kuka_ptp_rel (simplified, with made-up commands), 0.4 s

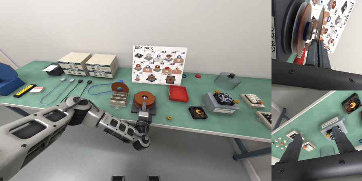R joints 79 125 -65 125 -84 85 -149, 234 -513 304, 26 -14 -96, 48 88 0, 64. L joints 59 2 -123 91 -27 -96 29, 442 -52 82, 99 -14 -9, 9 -2 100, 1. Torso joints 461. Base. Head 0 46. Camera 121 0 533, 70 0 -72, 0 -100 0

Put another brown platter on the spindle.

L: PTP_REL {A1 -0.81, A2 -0.08, A3 -0.41, A4 -1.14, A5 -0.56, A6 0.35, A7 0.68}
L: GRIP(0.4)
